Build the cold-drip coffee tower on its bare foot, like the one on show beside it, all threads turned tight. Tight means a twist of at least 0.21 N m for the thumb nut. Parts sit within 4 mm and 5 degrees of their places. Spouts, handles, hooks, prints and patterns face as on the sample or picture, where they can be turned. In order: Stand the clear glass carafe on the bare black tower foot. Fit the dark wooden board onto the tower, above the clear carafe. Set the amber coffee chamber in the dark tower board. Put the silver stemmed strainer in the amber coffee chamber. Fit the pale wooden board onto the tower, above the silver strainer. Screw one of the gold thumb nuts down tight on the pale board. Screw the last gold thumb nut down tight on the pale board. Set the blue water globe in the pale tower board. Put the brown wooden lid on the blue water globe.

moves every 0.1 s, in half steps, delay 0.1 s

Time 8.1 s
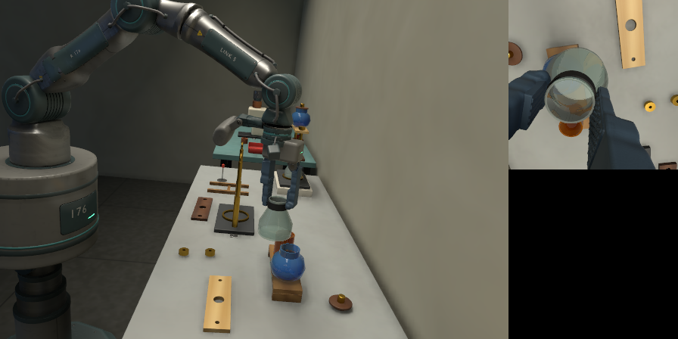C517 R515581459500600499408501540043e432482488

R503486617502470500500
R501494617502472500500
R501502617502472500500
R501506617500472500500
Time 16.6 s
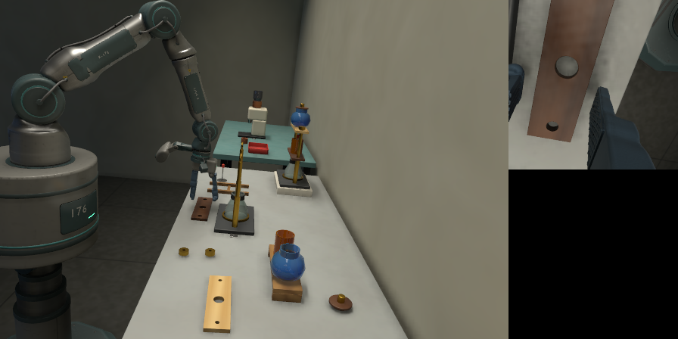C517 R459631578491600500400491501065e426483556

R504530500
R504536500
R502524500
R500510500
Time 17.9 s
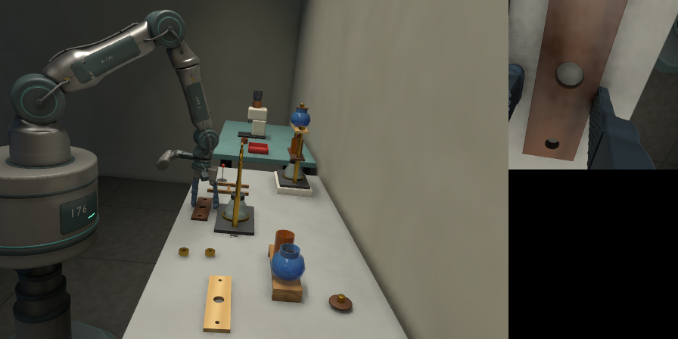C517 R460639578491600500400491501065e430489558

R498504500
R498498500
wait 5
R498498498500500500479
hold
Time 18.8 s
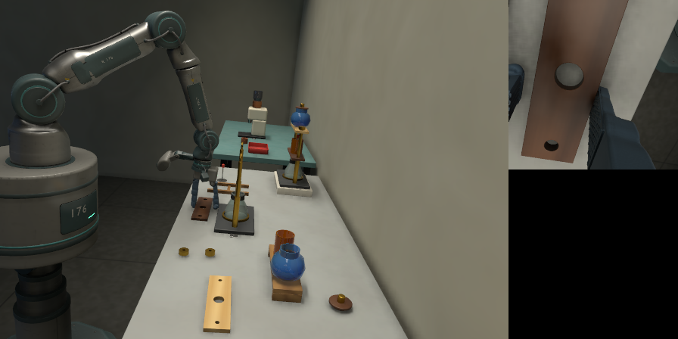C517 R461639578492600500400492501065e430489558

hold
hold
R496498500
hold
hold
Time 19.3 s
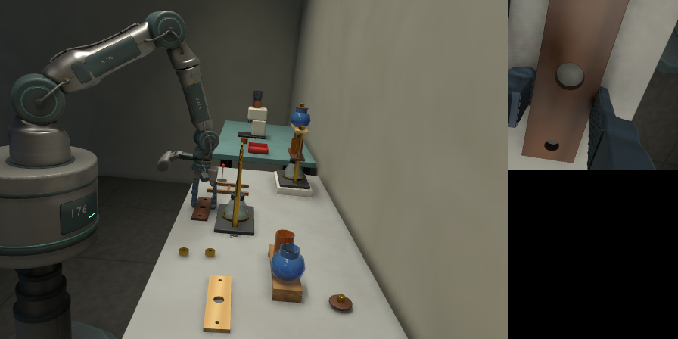C517 R461639578492600500400492501055e430489558

hold
R498472500
R500444500
R502408498
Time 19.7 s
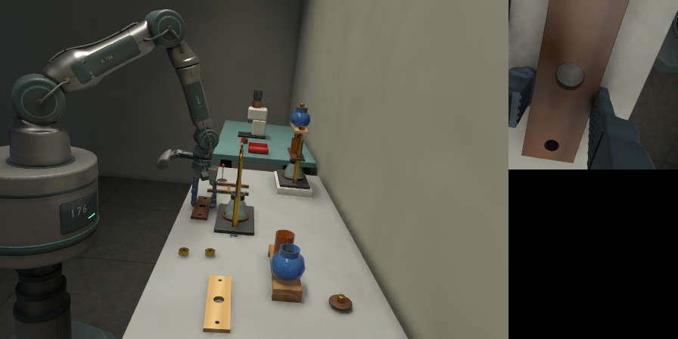C517 R461636578491600500400491501055e429488558

R500390496
R502380496
R504380496
R509380495
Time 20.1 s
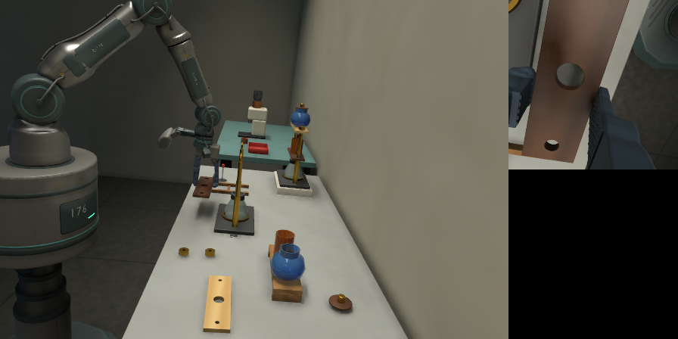C517 R461615578492600501400492501055e420474552

R511380493
R513382491
R515382490
R524384485
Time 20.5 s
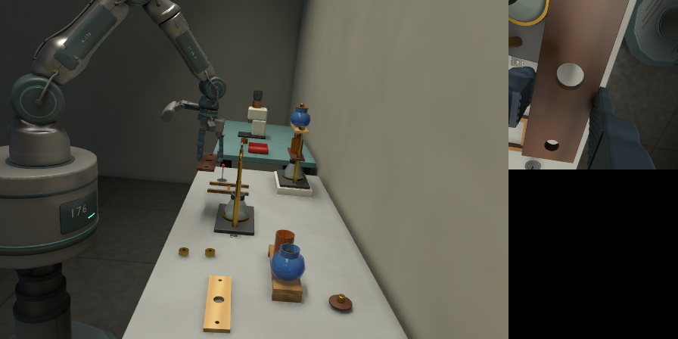C517 R464591576492600500400492501055e410462545

R532388480
R550402471
R565416463
R582436453
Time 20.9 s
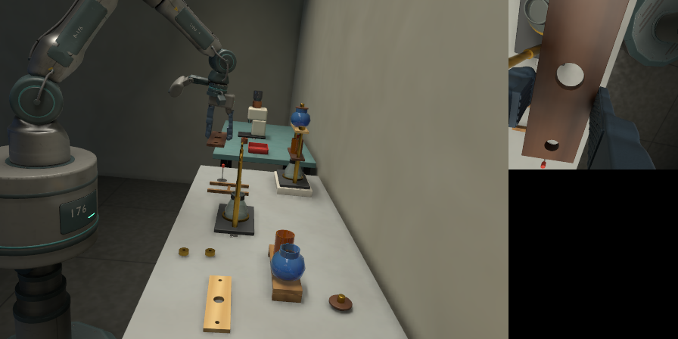C517 R472570572491600501400491501055e403456538

R588456450
R576494454
R556528466
R528542481
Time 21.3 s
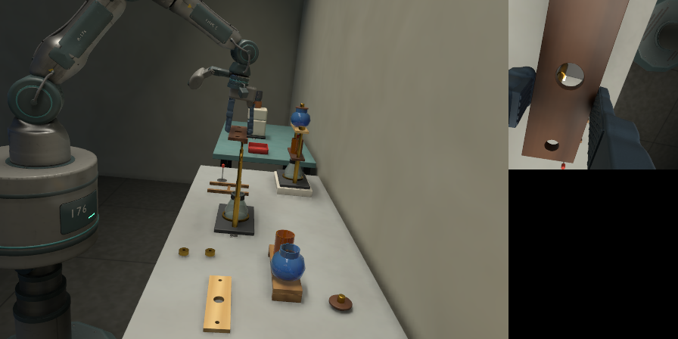C517 R488565562491600500400491501055e411460535

R511536491
R498518496
R496506498
hold
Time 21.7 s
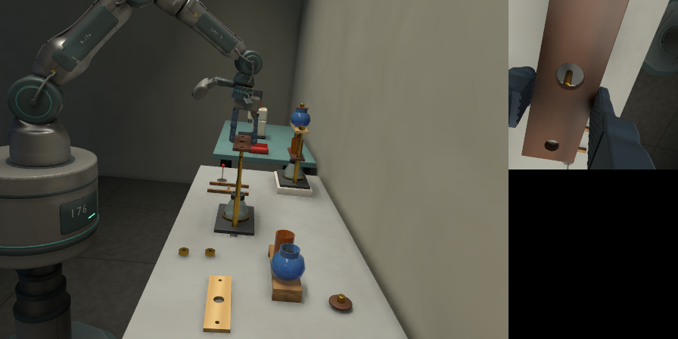C517 R491571561491600500400491501055e416464535

hold
hold
R498506500
R498516498
R496530498
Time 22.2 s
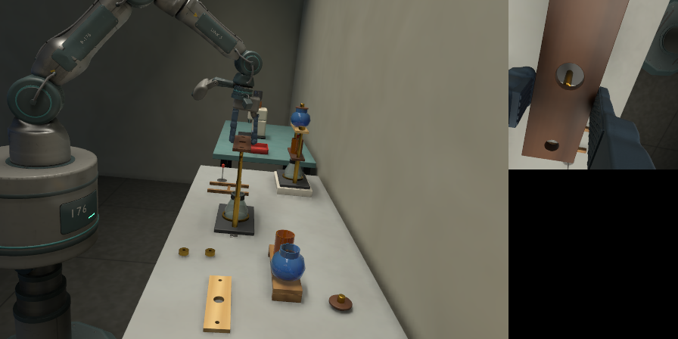C517 R491572561492600500400492501055e416464535

R496536498
R496532500
R498522500
R498518498
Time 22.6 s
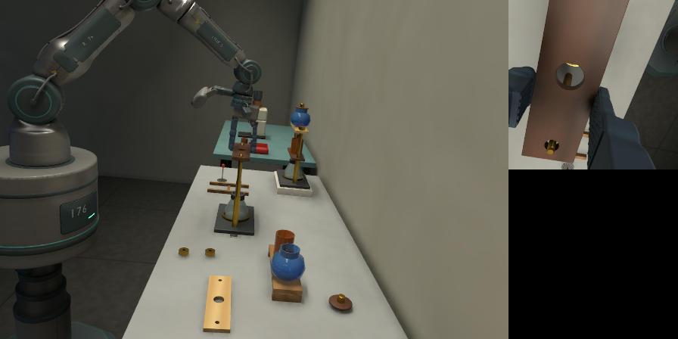C517 R491579561491600500400491501055e418466536

R498522498
R496536498
R496548500
R496560500
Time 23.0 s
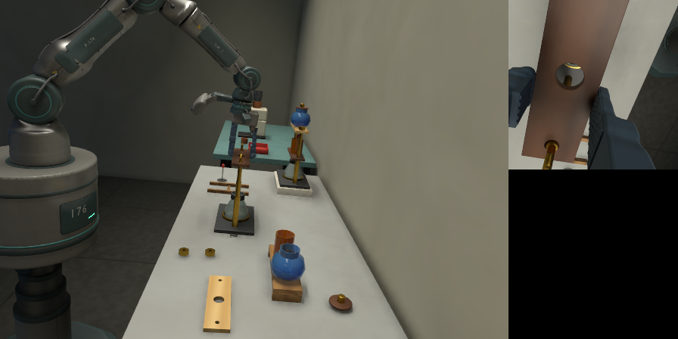C517 R491584561491600500400491501055e420468536

R498566500
R498570498
R498568498
R496558498
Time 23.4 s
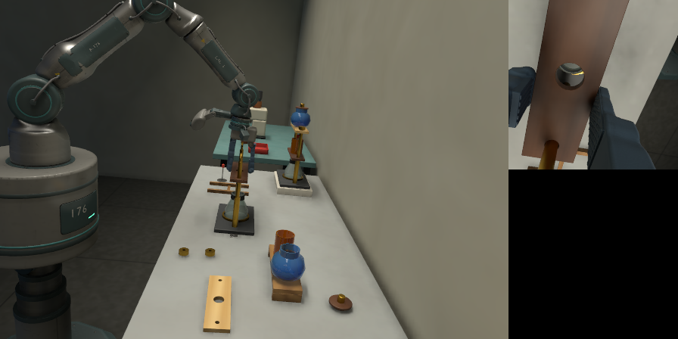C517 R491598561491600500400491501055e426474538

R496546500
R498530500
R498518500
R498506498
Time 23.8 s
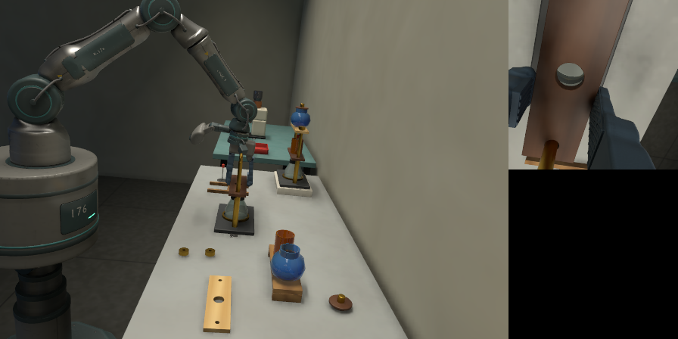C517 R491609561491600500400491501055e430479540

hold
hold
R498498498500500500512
hold
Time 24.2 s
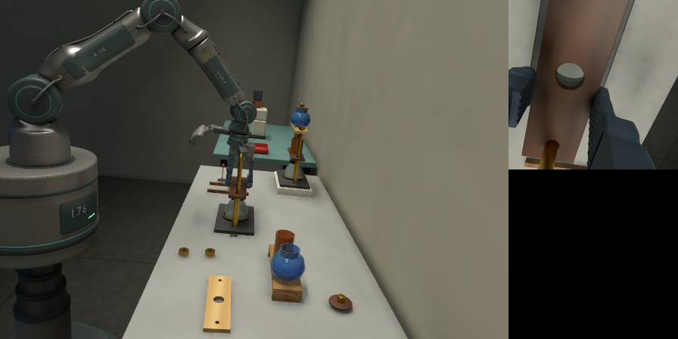C517 R491609561492600500400492501055e431479540

hold
hold
hold
hold
R494480499
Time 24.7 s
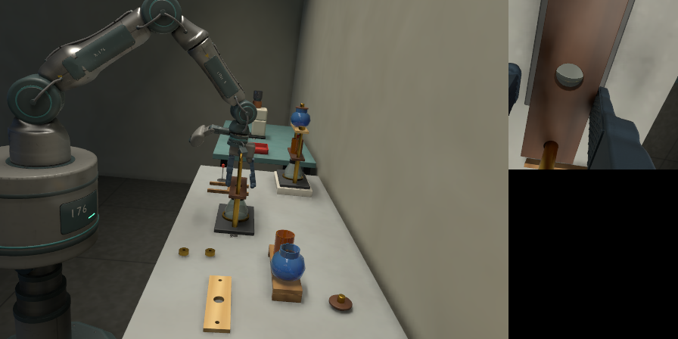C517 R491610561492600500400492501067e431479540

R492458499
R490426499
R490404499500498500500
R482386500
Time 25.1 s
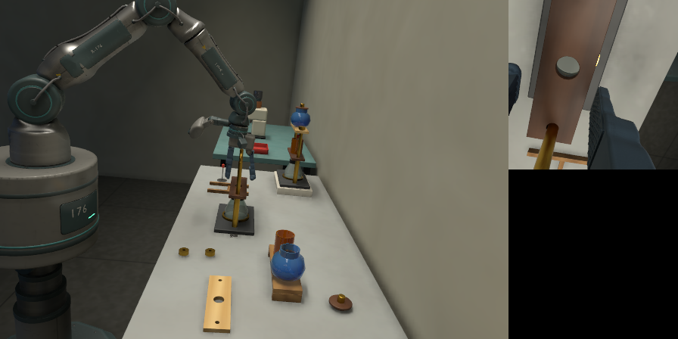C517 R490600561492600500400492501067e427475539

R472382499500498498500
R452388499500498498500
R434400499500496498500
R411424500
